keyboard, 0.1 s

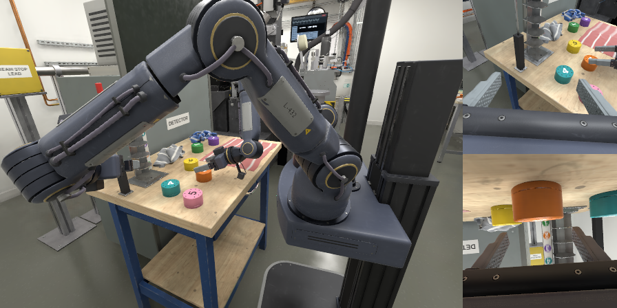R -127 360 795, -86 39 32, -34 0 -94, 92. L -304 214 474, -16 39 91, 99 0 17, 110. Base. Camera 1247, -1 37 93, 100 3 0

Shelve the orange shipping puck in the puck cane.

R> f10
